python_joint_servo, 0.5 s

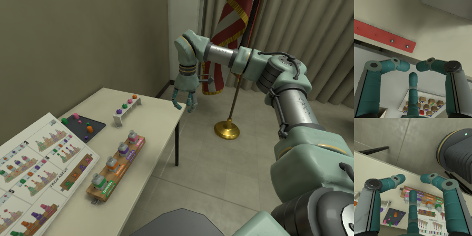R joints 99 52 -90 87 -126 121 51, 533 -351 283, 0 0 -100, -54 84 0, 35, tips 0 -26 146, 22 13 146, -22 13 146. L joints 69 74 -75 81 -126 101 -115, 447 557 132, 0 0 -100, 0 -100 0, 15, tips 0 15 133, 14 -8 132, -14 -8 133. Torso joints 377. Base. Camera 99 -43 662, 66 -40 -64, -52 -86 0
right.servo_j([1.736, 0.905, -1.573, 1.513, -2.202, 2.106, 0.896])
right.gripper.move(0.035)
right.move_thumb(0.000, -0.026, 0.146)
right.move_index(0.022, 0.013, 0.146)
right.move_middle(-0.022, 0.013, 0.146)
left.servo_j([1.202, 1.286, -1.303, 1.410, -2.200, 1.766, -2.000])
left.gripper.move(0.015)
left.move_thumb(0.000, 0.015, 0.133)
left.move_index(0.014, -0.008, 0.132)
left.move_middle(-0.014, -0.008, 0.133)
torso.move(0.377)
base.move(0.000, 0.000, 0.000)

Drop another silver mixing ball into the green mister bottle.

right.servo_j([1.737, 0.907, -1.573, 1.517, -2.202, 2.107, 0.897])
right.move_index(0.023, 0.013, 0.146)
right.move_middle(-0.023, 0.013, 0.146)
left.servo_j([1.028, 1.149, -1.294, 1.164, -2.130, 1.517, -2.021])
left.move_thumb(0.000, 0.015, 0.132)
left.move_middle(-0.014, -0.008, 0.132)
